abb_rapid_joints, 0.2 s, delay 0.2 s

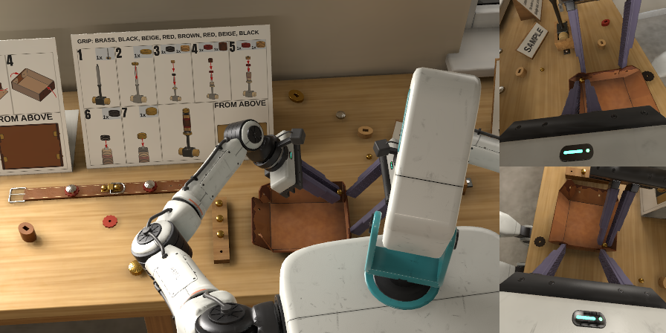R joints 68 42 -79 101 88 -62 -29, 473 -60 53, 7 51 -86, 99 -13 0, 84. L joints 61 20 -64 66 99 -69 -66, 533 -23 41, -9 -70 -71, -99 13 0, 13. Torso joints 334. Base. Camera -490 271 1407, 63 -7 -77, -14 -99 -2
T_ROB_R: MoveAbsJ [68.4,41.8,-78.7,100.6,88.2,-62.1,-29.0], vmax, fine, tool0;
T_ROB_R: g_MoveTo 83.8;
T_ROB_L: MoveAbsJ [60.6,20.4,-64.2,65.9,99.2,-69.2,-65.7], vmax, fine, tool0;
T_ROB_L: g_MoveTo 13.1;
Set_torso [333.5];
Set_base [0.0,0.0,0.0];

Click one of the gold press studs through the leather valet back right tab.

T_ROB_R: MoveAbsJ [68.1,41.1,-79.3,100.0,87.4,-62.1,-28.7], vmax, fine, tool0;
T_ROB_L: MoveAbsJ [60.0,20.8,-64.1,66.7,99.2,-68.9,-65.7], vmax, fine, tool0;
T_ROB_L: g_MoveTo 0.0;
Set_base [0.0,0.1,0.0];
